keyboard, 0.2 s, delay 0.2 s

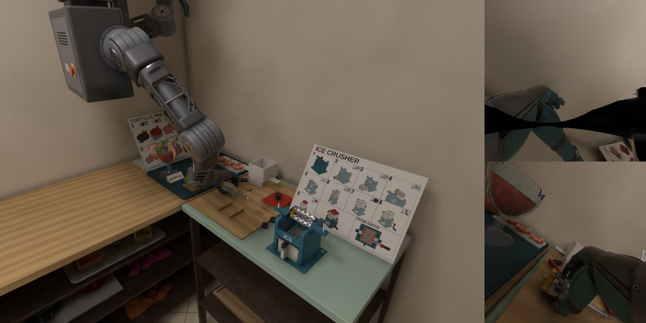R -63 653 1129, 31 90 32, 64 -44 63, 53, tips 15 12 125, 21 80 125, 4 80 125, -12 81 121. L -339 -83 1668, 0 100 0, -77 0 -63, 96, tips 15 12 123, 21 -106 124, 4 -106 125, -13 -107 122. Base. Camera 1551, 0 42 91, 100 0 0

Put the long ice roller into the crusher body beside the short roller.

R> x11 thumb 0 2 0 index 0 -3 0 middle 0 -3 0 ring 0 -3 0
